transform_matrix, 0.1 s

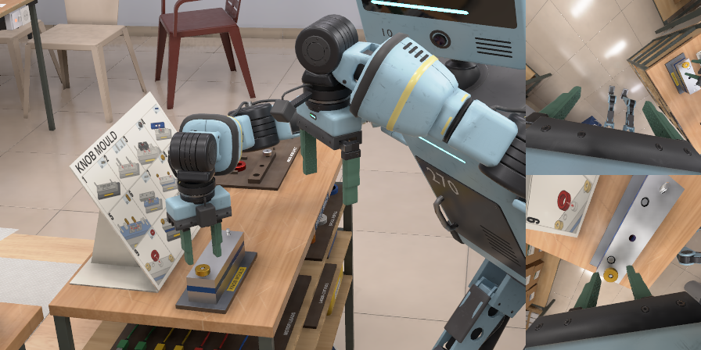R 599 -133 102, 0 1 -100, -100 -2 0, 46. L 508 201 365, 0 0 -100, 0 -100 0, 110. Base. Camera 1074 1230 920, -37 -83 -42, -90 43 -5
right matrix: 0.022 -1.000 0.004 0.599 -1.000 -0.021 0.007 -0.133 -0.007 -0.004 -1.000 0.102; gripper: 0.046
left matrix: 1.000 0.002 0.005 0.508 0.002 -1.000 -0.004 0.201 0.005 0.004 -1.000 0.365; gripper: 0.110
base: 0.000 0.000 0.000

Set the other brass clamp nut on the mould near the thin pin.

right matrix: 0.160 -0.987 0.003 0.581 -0.987 -0.160 0.007 -0.167 -0.007 -0.004 -1.000 0.103
left matrix: 1.000 0.002 0.005 0.508 0.002 -1.000 -0.003 0.200 0.005 0.003 -1.000 0.365
